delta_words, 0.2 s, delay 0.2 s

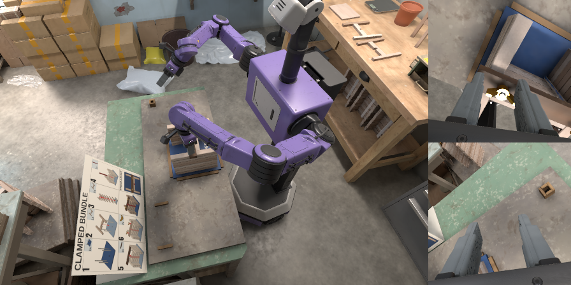R -259 757 861, -65 75 -11, 15 27 95, 48. L -122 828 532, 0 100 -1, -46 0 89, 40. Base. Camera 1042, -2 83 56, 100 2 0

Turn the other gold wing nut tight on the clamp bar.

R away 1 L right 52 away 9 ccw 20 open 1 B500500500
